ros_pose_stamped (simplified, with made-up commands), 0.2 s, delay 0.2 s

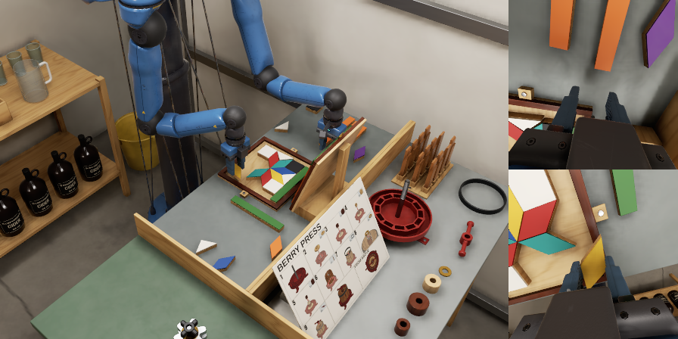R 328 -115 72, 0 -1 -100, -12 -99 1, 36. L 517 190 60, 0 0 -100, 100 1 0, 43. Base. Camera 1226 -1112 1349, -46 56 -69, 77 64 0
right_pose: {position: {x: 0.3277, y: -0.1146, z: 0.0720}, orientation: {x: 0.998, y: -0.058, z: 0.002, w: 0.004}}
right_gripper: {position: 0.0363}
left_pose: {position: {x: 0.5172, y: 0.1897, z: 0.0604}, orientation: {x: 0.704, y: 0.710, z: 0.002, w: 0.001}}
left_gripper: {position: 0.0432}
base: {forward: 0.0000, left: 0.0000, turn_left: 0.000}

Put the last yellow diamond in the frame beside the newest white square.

right_pose: {position: {x: 0.3384, y: -0.0131, z: 0.0697}, orientation: {x: 1.000, y: -0.013, z: -0.001, w: -0.001}}
right_gripper: {position: 0.0012}
left_pose: {position: {x: 0.5239, y: 0.2718, z: 0.0583}, orientation: {x: 0.704, y: 0.710, z: 0.002, w: 0.000}}
base: {forward: 0.0001, left: 0.0000, turn_left: 0.000}
